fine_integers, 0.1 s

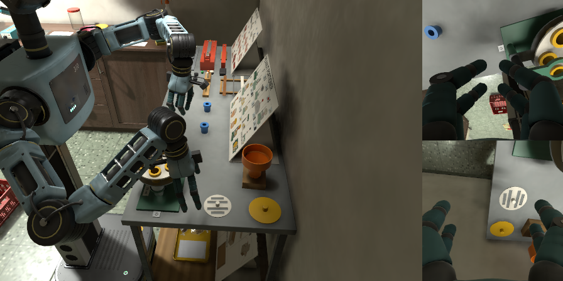R 503 -238 1035, 20 2 -98, -12 99 0, 108, tips 19 -62 131, 19 62 131, -19 62 131, -19 -62 131. L 434 62 1095, -10 3 -99, -28 -96 0, 15, tips 19 16 131, 19 -15 131, -19 -15 131, -19 15 131. Base. Camera 588 -749 1631, -5 77 -64, 100 6 0
50304,-23752,103454,-1731,29301,148,10755,1859,-6207,13122,1857,6168,13093,-1857,6167,13093,-1857,-6166,13094,43383,6191,109469,-30894,4490,1617,1464,1855,1565,13057,1857,-1520,13083,-1857,-1544,13087,-1857,1520,13083,0,0,0

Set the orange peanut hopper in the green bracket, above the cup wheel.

55504,-18006,103804,-2296,28404,309,10783,1859,-6229,13115,1857,6179,13084,-1857,6178,13085,-1857,-6179,13085,42871,11470,110223,-31220,-3831,1516,1466,1855,1569,13054,1857,-1566,13085,-1857,-1547,13082,-1857,1491,13085,-6,0,1
